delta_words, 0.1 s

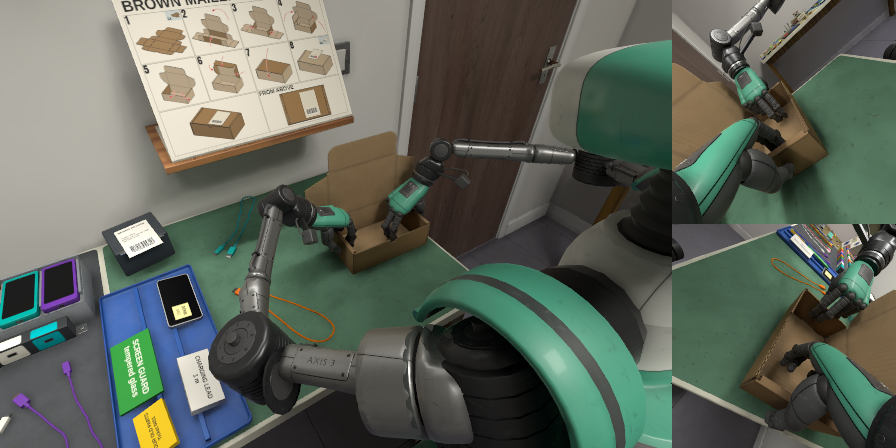R 171 631 732, 9 99 6, -87 10 -47, 67, tips 15 6 124, 24 89 125, 6 87 125, -10 40 66, -21 39 60. L 3 610 647, 16 98 9, -87 18 -47, 5, tips 16 -38 123, 23 -58 125, 6 -58 125, -10 -44 56, -22 -41 51. Base. Camera 1502, -1 64 77, 100 2 0

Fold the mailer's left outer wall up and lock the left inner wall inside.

R right 2 down 8 away 1 tipright 1 open 1t500500500i500499501m499502501r500499500l499500499 L down 8 tipnear 2 tipleft 3 close 4t500493498i499504499m500505497r500500500l501500501 B500500500
